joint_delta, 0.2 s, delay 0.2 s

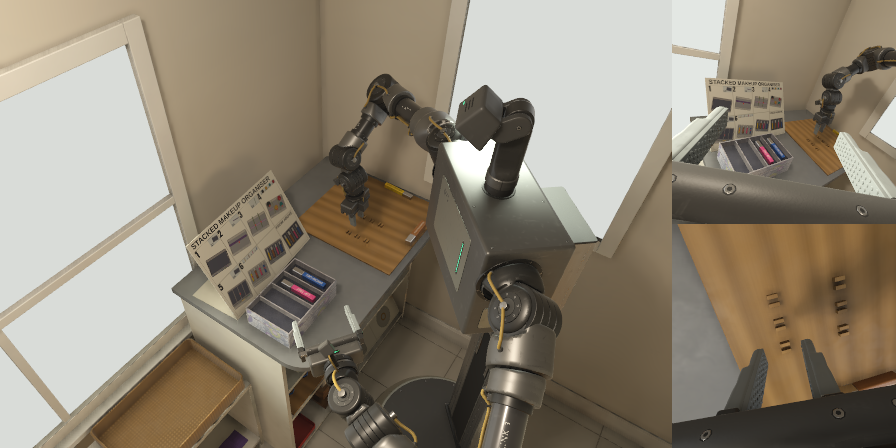R joints 65 78 -109 115 -61 -24 -14, 261 -517 113, -11 -11 -99, -66 -74 15, 36. L joints 39 59 -51 128 -20 14 -111, 435 115 425, 18 -98 -7, -98 -19 8, 110. Torso joints 904. Base. Camera 479 778 1381, -8 -71 -70, -99 11 0

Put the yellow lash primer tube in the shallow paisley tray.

R439602477447603512339500 L500500500501500499500500 B500500500
